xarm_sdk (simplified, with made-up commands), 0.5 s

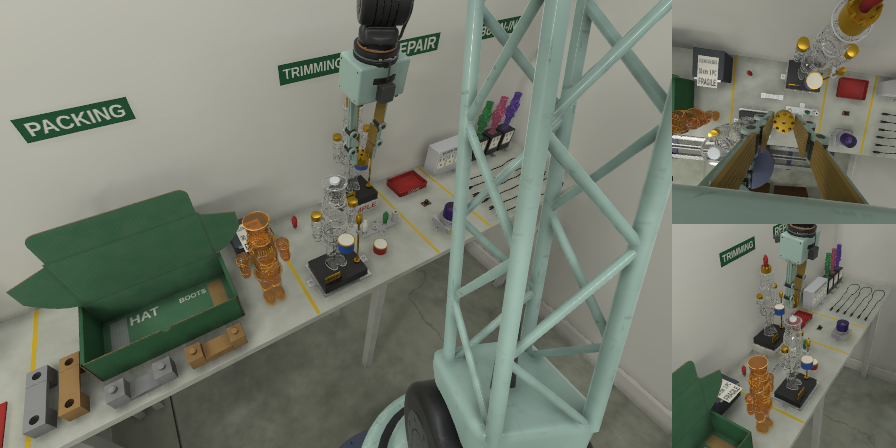R 631 -254 1093, 12 -1 -99, -3 -100 1, 40. Camera 49 169 1566, 60 -36 -72, -51 -86 0
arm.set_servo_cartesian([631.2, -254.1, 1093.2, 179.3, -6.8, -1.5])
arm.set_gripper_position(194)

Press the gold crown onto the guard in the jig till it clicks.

arm.set_servo_cartesian([607.5, -165.2, 1172.7, 180.2, -1.2, -7.2])
arm.set_gripper_position(148)
